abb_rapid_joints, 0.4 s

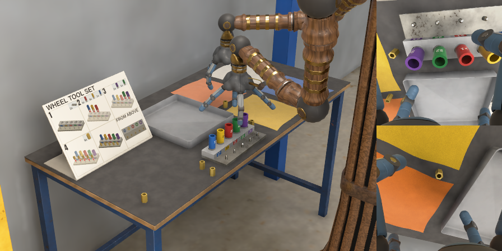R joints 41 50 -82 76 50 -87 -34, 735 -248 125, -1 0 -100, 39 92 0, 143, tips 0 -85 179, 146 0 157, 0 77 179, -146 0 157. L joints -85 17 65 102 -17 -109 -32, 521 -27 131, 0 0 -100, -67 74 0, 142, tips 0 84 179, 146 0 158, 0 -77 179, -146 0 157. Torso joints 602. Base. Camera -614 1698 1166, 55 -69 -47, -78 -63 0
T_ROB_R: MoveAbsJ [41.3,50.4,-81.9,75.8,49.7,-87.2,-34.4], vmax, fine, tool0;
T_ROB_R: g_MoveTo 142.8;
T_ROB_R: Set_thumb [0.0,-85.1,179.2];
T_ROB_R: Set_index [146.1,0.0,157.1];
T_ROB_R: Set_middle [0.0,77.3,179.2];
T_ROB_R: Set_ring [-146.1,0.0,157.1];
T_ROB_L: MoveAbsJ [-84.8,17.4,64.6,102.2,-16.8,-108.8,-32.3], vmax, fine, tool0;
T_ROB_L: g_MoveTo 142.0;
T_ROB_L: Set_thumb [0.0,84.3,179.2];
T_ROB_L: Set_index [145.9,0.0,157.7];
T_ROB_L: Set_middle [0.5,-77.3,179.1];
T_ROB_L: Set_ring [-145.9,0.0,157.4];
Set_torso [601.6];
Set_base [0.0,0.0,0.0];

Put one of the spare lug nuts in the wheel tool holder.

T_ROB_R: MoveAbsJ [41.3,50.5,-82.6,75.2,50.0,-86.2,-34.4], vmax, fine, tool0;
T_ROB_R: g_MoveTo 113.2;
T_ROB_R: Set_thumb [0.0,-72.0,179.2];
T_ROB_R: Set_index [146.2,0.0,157.0];
T_ROB_R: Set_middle [0.0,58.7,179.2];
T_ROB_R: Set_ring [-146.2,0.0,157.0];
T_ROB_L: MoveAbsJ [-85.6,13.8,66.5,105.3,-13.7,-110.2,-36.1], vmax, fine, tool0;
T_ROB_L: g_MoveTo 112.3;
T_ROB_L: Set_thumb [0.0,71.1,179.2];
T_ROB_L: Set_index [146.4,0.0,157.6];
T_ROB_L: Set_middle [0.5,-58.7,179.1];
T_ROB_L: Set_ring [-146.4,0.0,157.3];
Set_base [-0.2,-0.1,0.0];
